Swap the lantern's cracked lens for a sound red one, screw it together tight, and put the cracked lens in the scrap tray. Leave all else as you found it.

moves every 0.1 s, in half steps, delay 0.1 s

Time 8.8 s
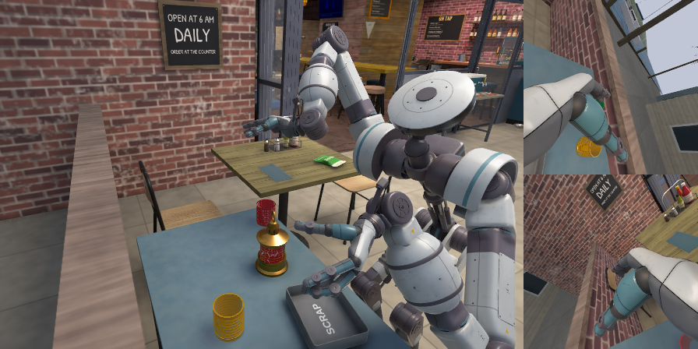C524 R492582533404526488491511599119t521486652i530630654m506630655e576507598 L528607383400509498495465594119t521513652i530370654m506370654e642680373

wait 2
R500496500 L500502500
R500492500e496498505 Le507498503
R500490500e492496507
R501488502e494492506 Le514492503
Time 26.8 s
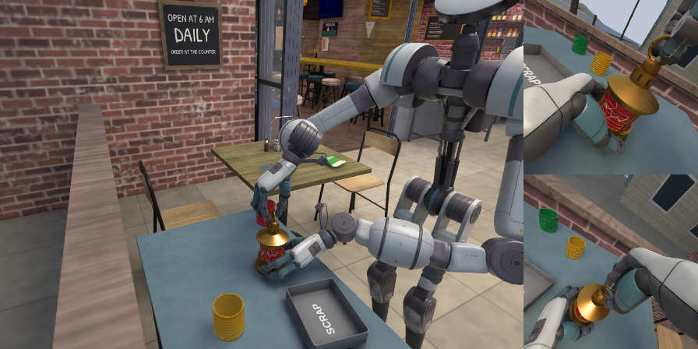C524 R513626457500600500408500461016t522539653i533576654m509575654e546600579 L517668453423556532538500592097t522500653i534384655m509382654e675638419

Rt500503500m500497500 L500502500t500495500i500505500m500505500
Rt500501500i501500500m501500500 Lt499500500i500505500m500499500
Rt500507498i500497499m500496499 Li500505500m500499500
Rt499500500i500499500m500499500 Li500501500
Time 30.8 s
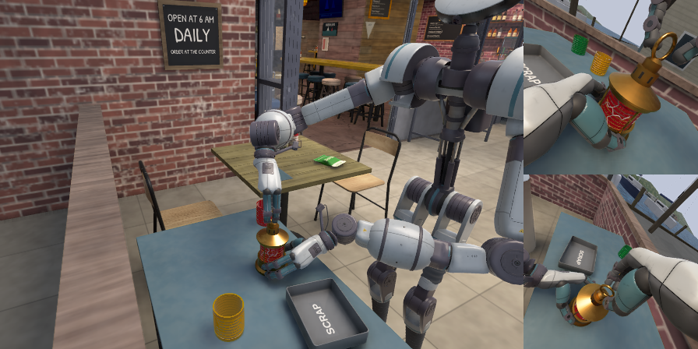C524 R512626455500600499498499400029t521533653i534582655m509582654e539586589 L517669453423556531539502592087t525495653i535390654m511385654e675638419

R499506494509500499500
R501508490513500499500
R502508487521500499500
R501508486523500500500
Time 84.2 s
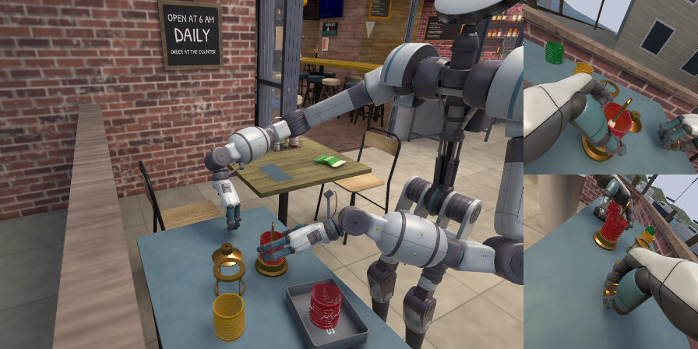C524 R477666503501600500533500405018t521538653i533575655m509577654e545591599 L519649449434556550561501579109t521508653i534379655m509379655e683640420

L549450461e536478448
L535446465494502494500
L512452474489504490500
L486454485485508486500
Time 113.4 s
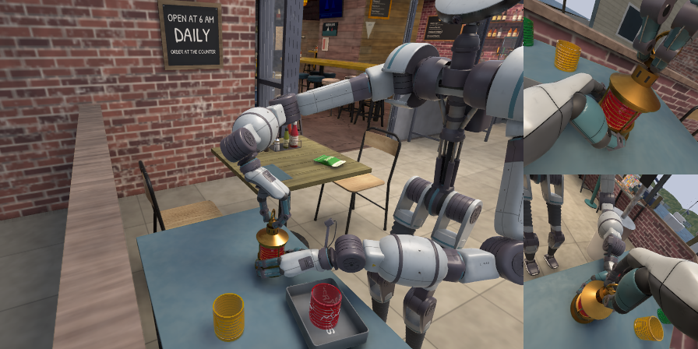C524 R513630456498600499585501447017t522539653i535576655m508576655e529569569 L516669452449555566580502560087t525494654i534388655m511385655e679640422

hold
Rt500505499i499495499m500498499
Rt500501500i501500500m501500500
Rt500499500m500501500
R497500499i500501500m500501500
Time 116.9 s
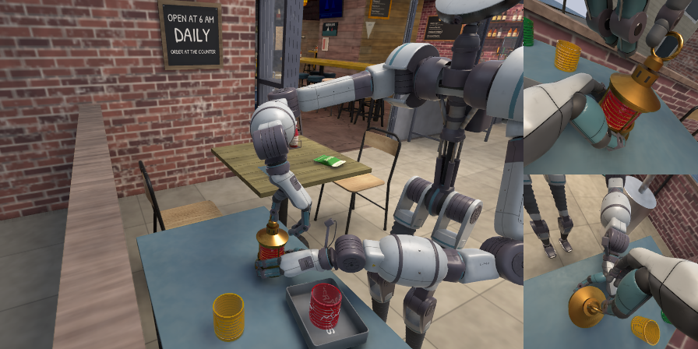C524 R519627446473595516583531453043t521528653i534592655m509591654e526561556 L516669452449555566580502560087t525494654i534388655m511385655e679640422

R485504537
R503504540500498500500t500496501
R520502533500498500500
R531502521500498500500t503498500
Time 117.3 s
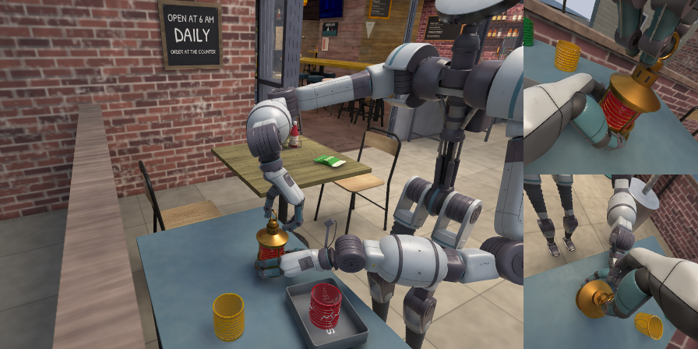C524 R518628454472595515583531455047t519524654i534591655m509591654e526561563 L516669452449555566580502560087t525494654i534388655m511385655e679640422

R536504502502498499500e500498507
R535504484501496497500t503502499e500498488
R523502468e500500472
R507502461500498500500t501504499
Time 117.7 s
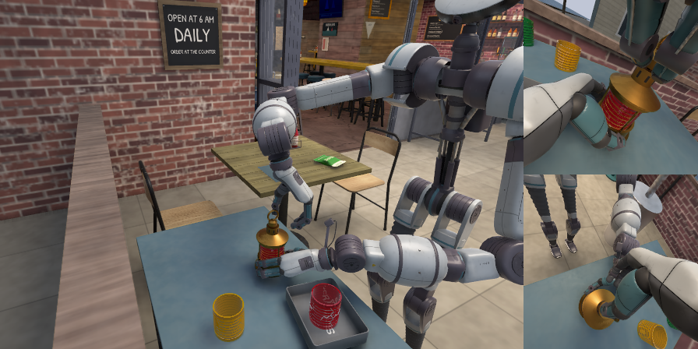C524 R525628455472595514585531457050t522521654i534591655m509591654e526561564 L516669452449556566580502560087t525494654i534388655m511385655e679640422

R489502462500498500500t499504499
R474500469500496500500t498503500
R463502485
R460504499500496500500t497500500
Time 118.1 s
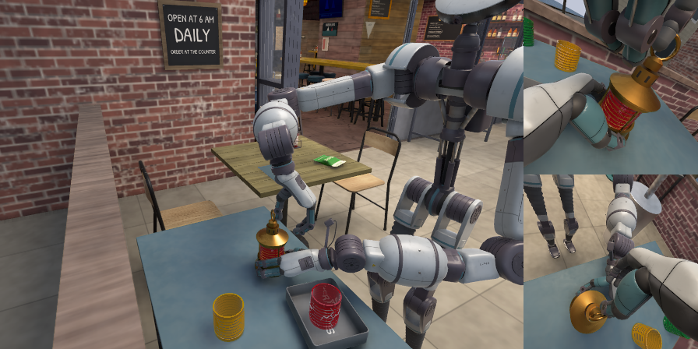C524 R523628447472595514585531458044t523527653i534592655m509591654e527561555 L516669452449555566580502560087t525494654i534388655m511385655e679640422

R462504518
R473502533500498500500t499497501
R490504541500498500500t500496501
R508504540500498500500t501495501
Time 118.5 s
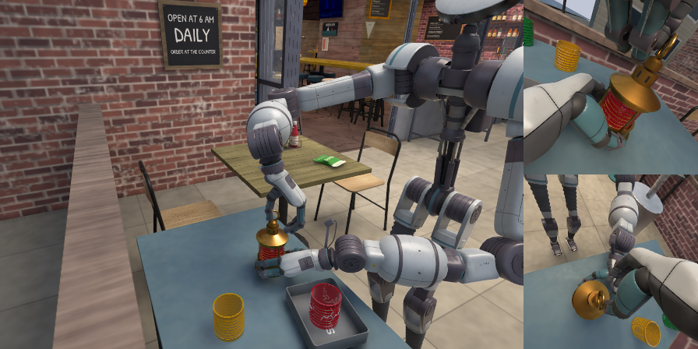C524 R517628450472595513586531460043t520528653i534592655m509591654e526561558 L516669452449555566580502560087t525494654i534388655m511385655e679640422

R524504528500498500500e499496533
R534502514500496500500t503498500
R537502496t503501500
R533502480t503502500
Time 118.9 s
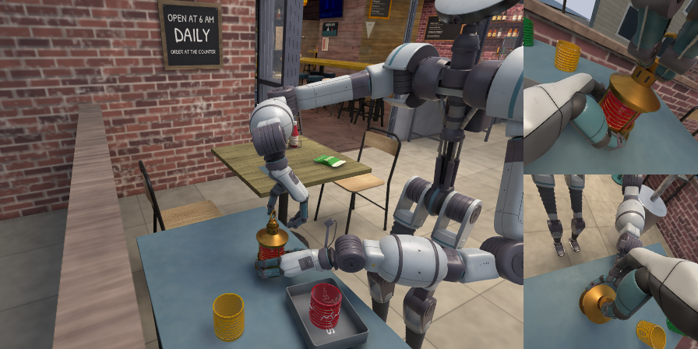C524 R523628457471595512587531462050t520521654i534591655m509591654e526561564 L516669452449555566580502560087t525494654i534388655m511385655e679640422

R517502466501498497500t502504500
R501502460501496497500
R485504463500496500500t499504499
R472504473t497503499
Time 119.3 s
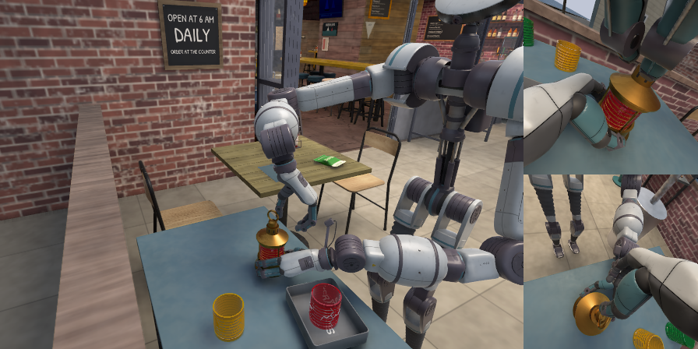C524 R526628450472595512588531464047t525524654i534592655m509591654e527562557 L516669452449555566580502560087t525494654i534388655m511385655e679640422

R462502490500498500500
R457502507500496500500t497499500
R465504523t498498500e497490518
R477504535500498500500t499497501
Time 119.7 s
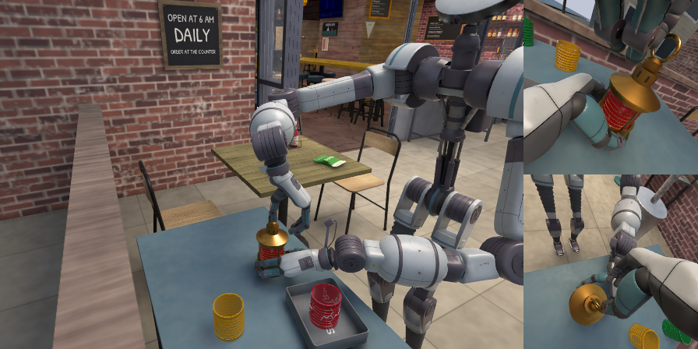C524 R520628448471595512589531465043t521528653i534592655m509591654e527561555 L516669452449555566580502560087t525494654i534388655m511385655e679640422

R495502538500498500500t500496501
R513504537500496500500t501496501
R529504525t503497500
R537502511500498500500
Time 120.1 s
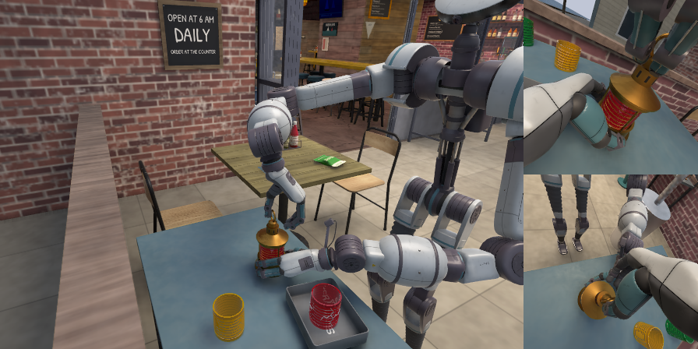C524 R519628456471595511589531468048t518523653i534592655m509591654e526561564 L516669452449555566580502560087t525494654i534388655m511385655e679640422

R536502490t503501500
R528502474501498497500t502503500
R513504464501496497500t501504500
R498502462t500505500
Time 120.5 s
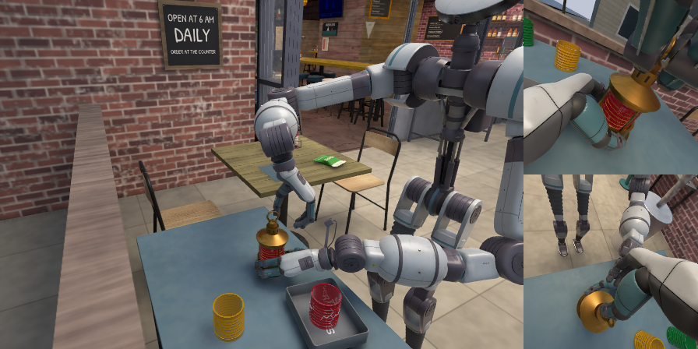C524 R527628454471595510590531469050t523522654i534592655m509591654e527562560 L516669452449556566580502560087t525494654i534388655m511385655e679640422

R479502466500498500500e500492465
R465502477500496500500t498502499
R459502494t497501499
R461504512500498500500t497499500
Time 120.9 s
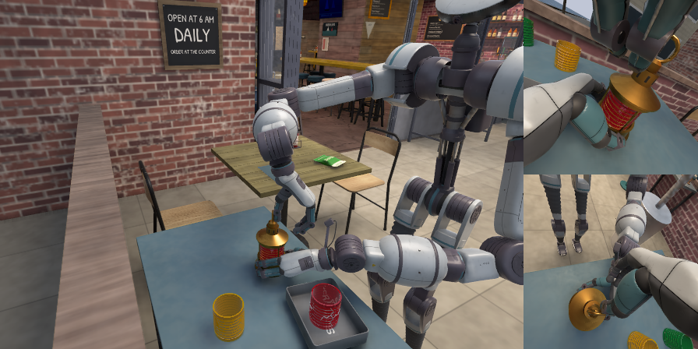C524 R522628448471595510591531471043t523528653i534592655m509591654e527561555 L516669452449555566580502560087t525494654i534388655m511385655e679640422

R468504529500498500500t498497500
R482504536500496500500t499496501
R497504534t501495501
R508502528500498500500t502496501
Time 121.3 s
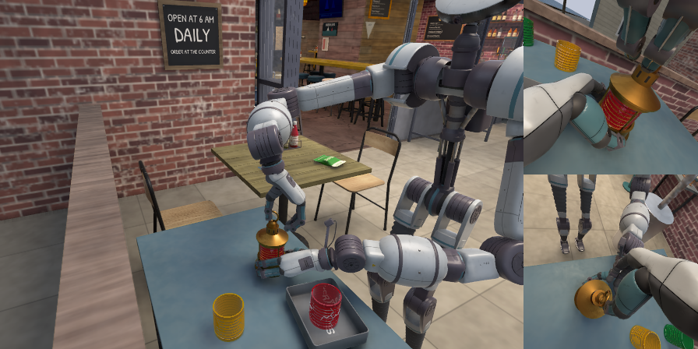C524 R518628454470595509591531473045t518526653i534592655m509591654e526561560 L516669452449555566580502560087t525494654i534388655m511385655e679640422

R508502516t504498500
Rt507501500
Rt508503500
Rt507504500
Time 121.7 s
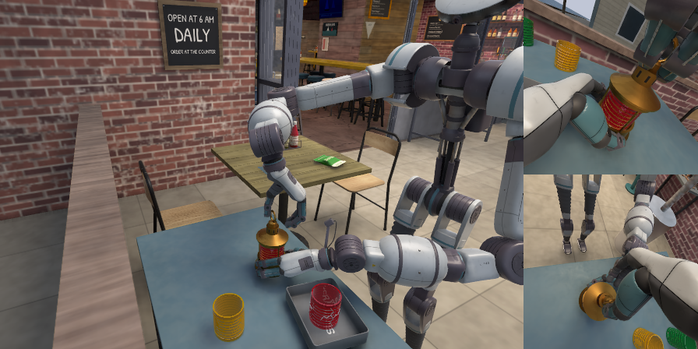C524 R519628456470595509592531474051t517520653i534592655m509591654e526561562 L516669452449555566580502560087t525494654i534388655m511385655e679640422

Rt505502500i500498500m500499500
R498502501501498497500t503502500i500495500m500495500
R497502502500496496500i500492500m500492500
R494500501499492494500i500490500m500490500
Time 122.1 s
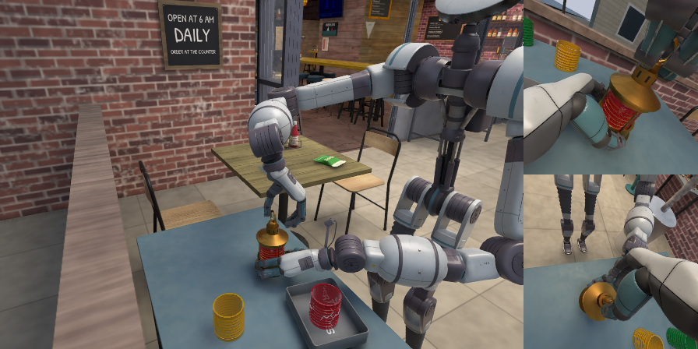C524 R518628456471595508592530475049t519520653i534589655m509590654e526561562 L516669452449555566580502560087t525494654i534388655m511385655e679640422

R492498502499488491500i500489500m500489500
R491498501501486490500i500489500m500489500
R490500499500484488500t501506499i500500499m500501499
R490500499500484488500t501520497i499495498m499496498e498496485
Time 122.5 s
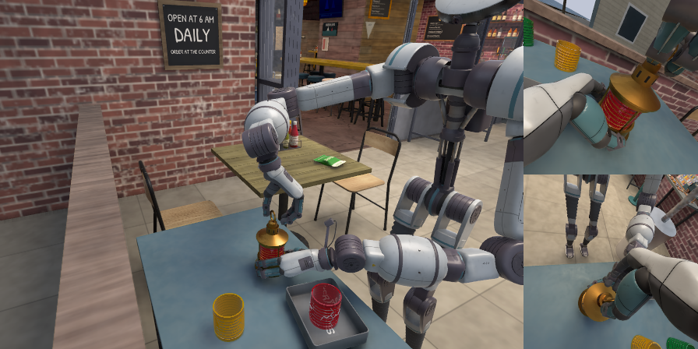C524 R517628457477597505596524484033t521522653i534575655m509575654e527562560 L516669452449555566580502560087t525494654i534388655m511385655e679640422

R488500500501484490500t502531493i498490496m499491495
R488498500501484490500t500498501i500498501m500497501
R493498500500484488500i501501502m501500502
R493498500498486489500t501502501i501504502m500503502
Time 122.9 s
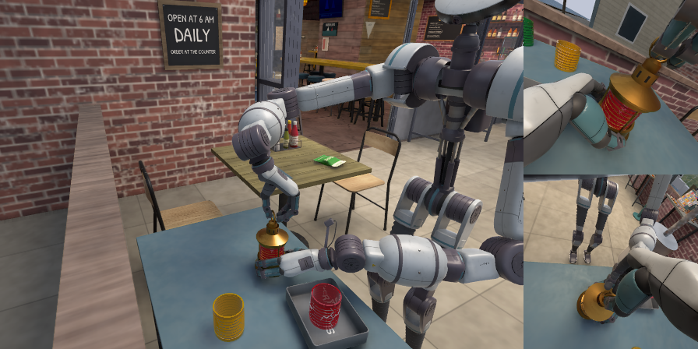C524 R516627457485599503599515496017t521534652i533571653m509572653e526561556 L516669452449555566580502560087t525494654i534388655m511385655e679640422

R488498500499486491500t502523495i499494497m499493497
R488500500501484490500t504537488i497486494m499486493
R488500500500484488500t500499501i500502501m500503501
R493498500500484488500t502505499i500502501m500503501
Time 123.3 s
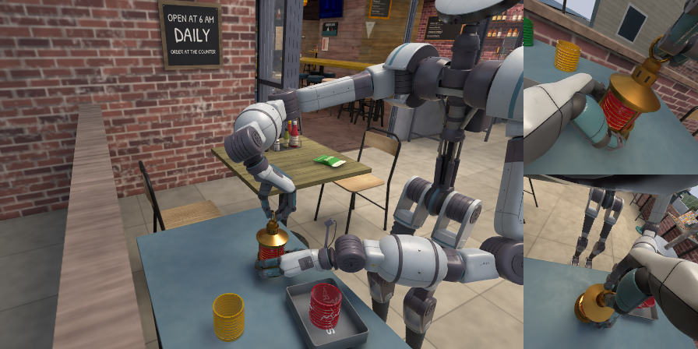C524 R514627457493600501599507508000t521548650i532564651m508564650e527562552 L516669452449555566580502560087t525494654i534388655m511385655e679640422

R494496501499486491500t503514496i500496499m500498500
R492500502501490495500t503524491i499488496m499489496
R494502501502496496500t503525490i499489496m499489496
R497500499501510497500t504519492i498490496m500495498
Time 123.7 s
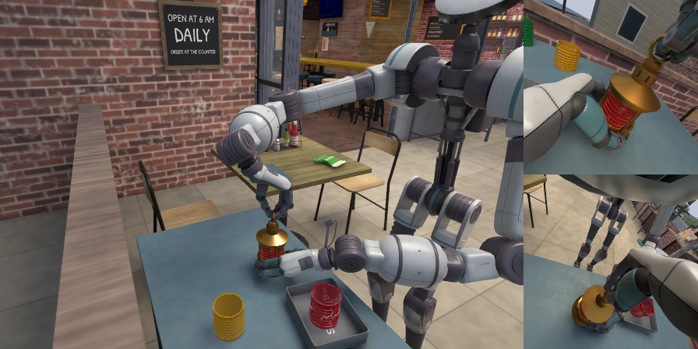C524 R513626457499600500599501517000t521550650i533567652m508563650e527562549 L516669452449555566580502560087t525494654i534388655m511385655e679640422

R498500501500526500500t504516494i498491497m500495499
R500502500500540500500t503510497i499493499m500498500e498502539
R503502501500550500500t503506499i500496500m500500501
R504502500500552500500t503503500i500499500m500501501
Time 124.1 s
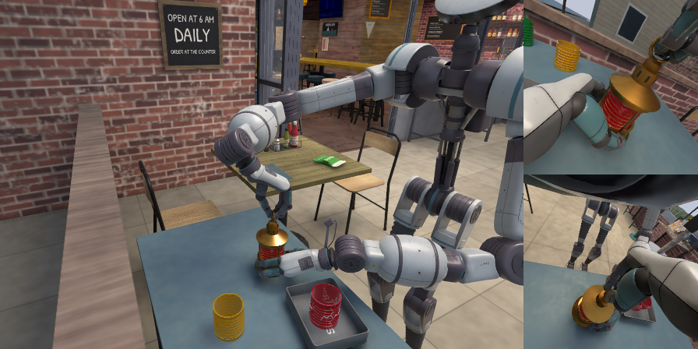C524 R513626457500600501600500495000t520549651i533565653m509564652e527563556 L516669452449555566580502560087t525494654i534388655m511385655e679640422

R503502498499552498500t504501500i500502500m500501500
R503504498499552498500t505501500i500504501m500501500
R503504498499554498500t503499500m500502500e504504561
R503504498497554499500t503499500m500501501
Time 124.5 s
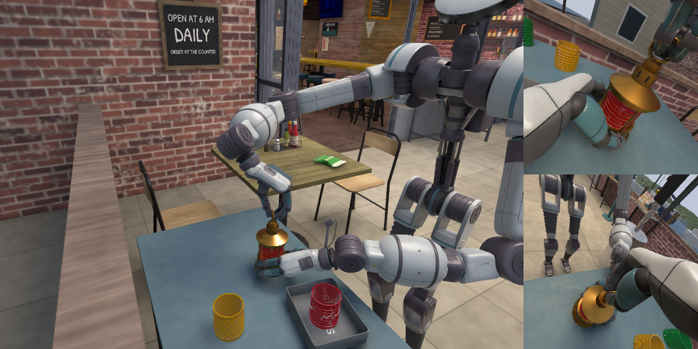C524 R514626457500600501591501458003t519544652i533567653m509567653e527565567 L516669452449555566580502560087t525494654i534388655m511385655e679640422

R502504496497552499500t503500500i500501500m500501501
R502506496499552498500t504500500
R500506496499554498500i501501500
R500506496497554499500e507494554
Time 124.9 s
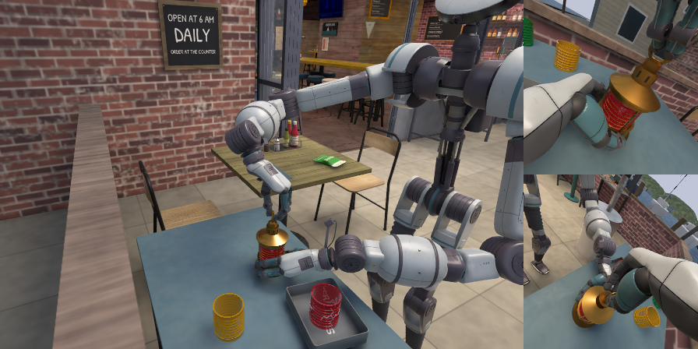C524 R515626457500600501568501426008t516540652i533568654m509569654e529565579 L516669452449555566580502560087t525494654i534388655m511385655e679640421

R500504496497552499500t505503500
R500504496499552498500t506506499i500499500m500498499
R500506496499554498500t506507499i499498500
R500506496497554499500
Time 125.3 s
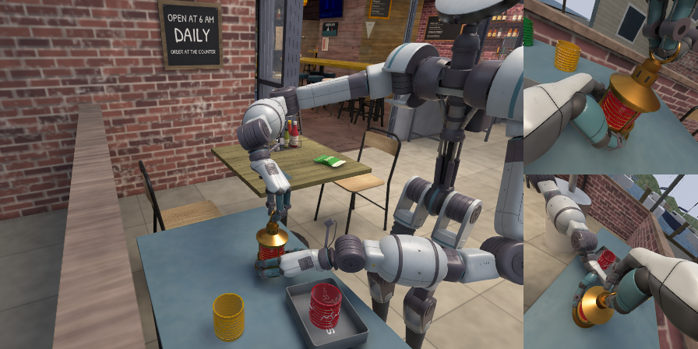C524 R515626456500600501539501408009t516540653i534568654m509570654e530564585 L516669452449555566580502560087t525494654i534388655m511385655e679640421

R500504496498552501500t506506499
R497504495500552500500t507505500i500501500m499498499e502488522
R496504493499554498500t507504500
R496506493499554498500t508503500m499498499
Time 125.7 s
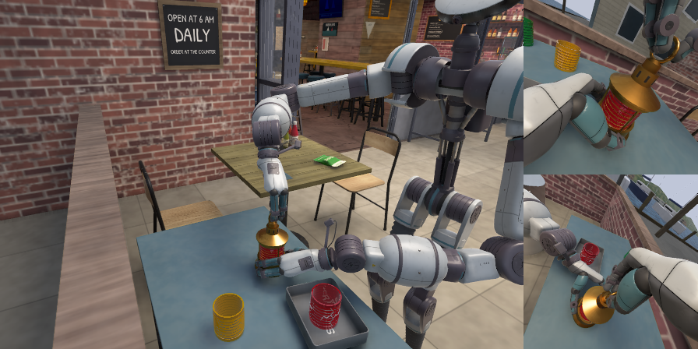C524 R515626455501600500496500400009t514540653i533567654m510571655e531561592 L516669452449555566580502560087t525493654i534388655m511385655e679640421

R497506495500552500500i500501500
R495506496501552502500t509503500
R494506494500552500500t510504500
R493506497500548500500t510507500i500499500m499496499
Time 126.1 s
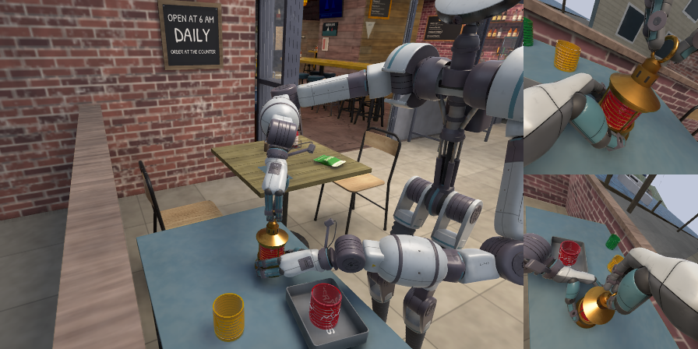C524 R515626454501600500459500409012t512538653i533568654m510572655e531564592 L516669452449555566580502560087t525493654i534388655m511385655e679640421

R493506497501538502500t510509499i500498500m499495498
R495506499501522502500t511510499e499504491
R495506499500510500500t511508499
Rt511506500i500501500m498496499
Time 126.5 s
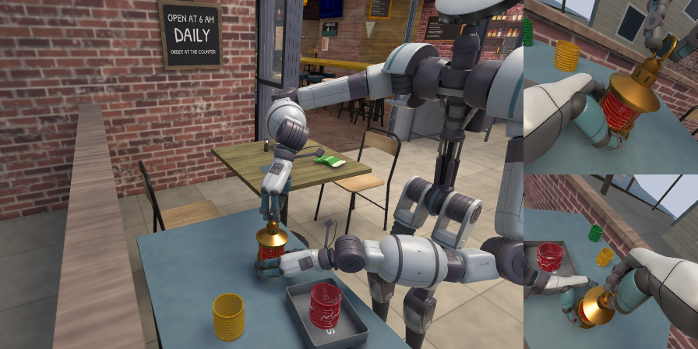C524 R515626454500600500441500419011t510539652i533567654m510572655e531566590 L516669452449555566580502560087t525493654i534388655m511385655e679640421

Rt511505500
R496506500501502502500t511505500i500502500m499497499
R496504500501496502500t511501500i501506501m499502499
R494504501500488500500t511493501i501516502m500511500
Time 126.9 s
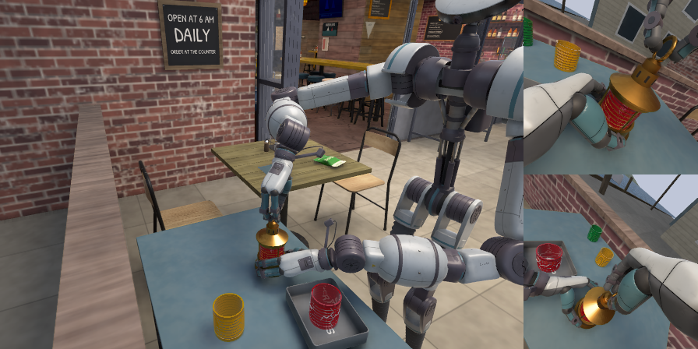C524 R515625454500600499442499419013t511538652i533569654m510573655e531565591 L516669452449555566580502560087t525493654i534388655m511385655e679640421

R495502499502484499500t510488501i500518501m500517500
R495500499502484499500t509489501i500516500m500516500
R498500497500490500500t504492500i500509499m499510499
Rt501497500m499503500
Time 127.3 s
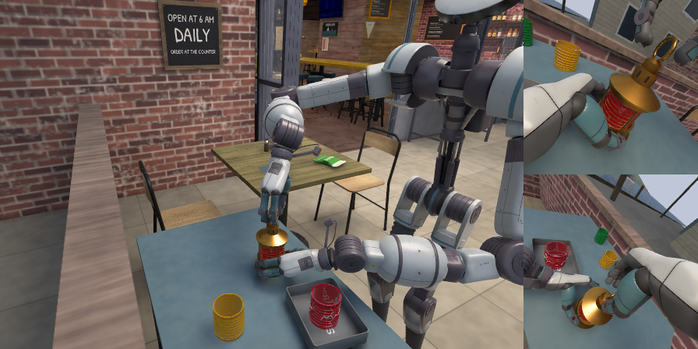C524 R515625454500600500451500413044t522525654i534589655m510590655e531564591 L516669452449555566580502560087t525493654i534388655m511385655e679640421

R498504501
Rt499501500
hold
hold
R497496499 L500506500t500481499i499509500m499509499
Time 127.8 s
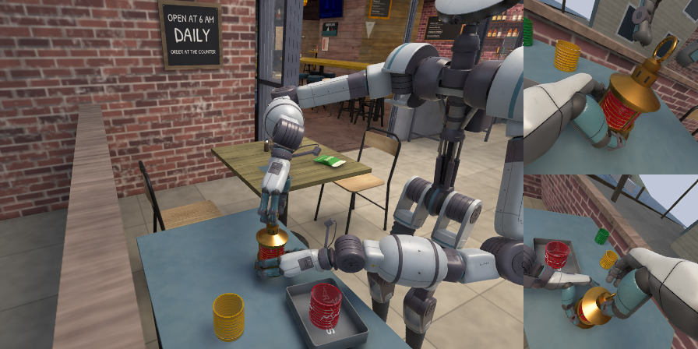C524 R515625454500600500451500413045t521525653i534590654m509591655e531564592 L516669452449555566580502560087t525493654i534388655m511385655e679640421

R497486499 L500496500t500499500i500500501m500501500
R497470499 L498496501t500501500i500499500m500499500
R500454500
R504442500 L501498502t502500500i500499500m500499500
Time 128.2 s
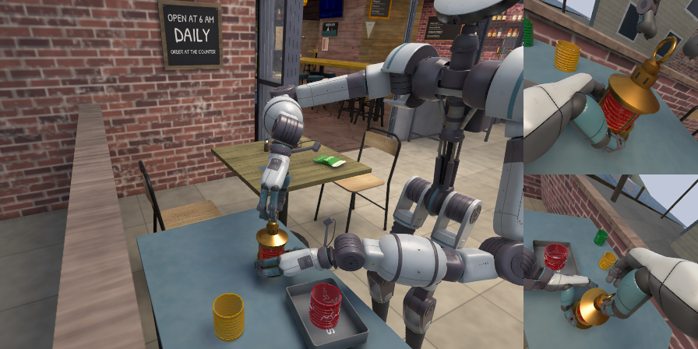C524 R514619454500600500451500413045t521525653i534590654m509591655e531562592 L516668452450556566580501560091t523497653i534386655m511384654e679640422

R508440505e493466504 Lt502500500m500498500
R518448515 Lt502504500i500495500m500495500
R530456526 L502504499t499511500i500492500m499492500
R543466537 L504500495t498512500i500491500m499490500
